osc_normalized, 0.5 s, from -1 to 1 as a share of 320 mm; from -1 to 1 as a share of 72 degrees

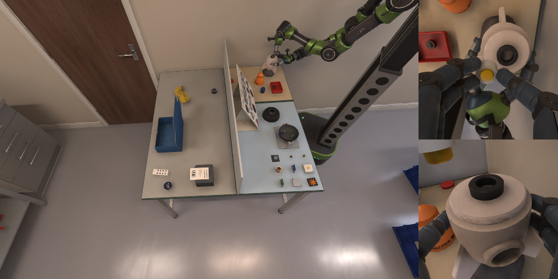R 603 -4 933, 94 23 -26, 23 -97 0, 79, tips 0 -47 145, 12 49 146, -12 50 146. L 594 20 1025, 0 1 -100, 38 -93 -1, 16, tips 0 18 145, 12 -16 147, -12 -16 147. Base. Camera 351 1461 2003, 29 -44 -85, -88 -47 -5

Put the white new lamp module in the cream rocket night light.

[0.000, -0.001, 0.000, 0.000, 0.000, 0.000, -0.02, 0.000, 0.000, 0.000, 0.000, 0.000, 0.000, 0.000, 0.000, 0.000, 0.025, -0.035, -0.035, 0.000, 0.000, 0.000, 0.98, 0.000, 0.003, 0.002, 0.000, -0.003, 0.001, 0.000, -0.003, 0.002, 0.000, 0.000, 0.000]
